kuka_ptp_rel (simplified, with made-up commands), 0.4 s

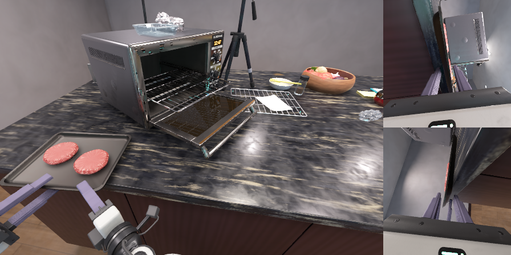R joints 38 -9 -92 82 -53 -33 1, 369 348 9, 51 86 0, 0 0 -100, 39. L joints -41 24 44 104 -43 48 -7, 374 469 9, 96 -29 0, 0 0 100, 39. Torso joints 353. Camera 156 14 428, 79 13 -59, 16 -99 0

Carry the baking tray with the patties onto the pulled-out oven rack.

R: PTP_REL {A1 0.77, A2 -0.40, A3 1.20, A4 -2.12, A5 -0.54, A6 2.01, A7 1.34}
R: GRIP(29.3)
L: PTP_REL {A1 2.30, A2 4.53, A3 1.18, A4 -7.53, A5 2.34, A6 6.43, A7 -0.38}
L: GRIP(28.5)
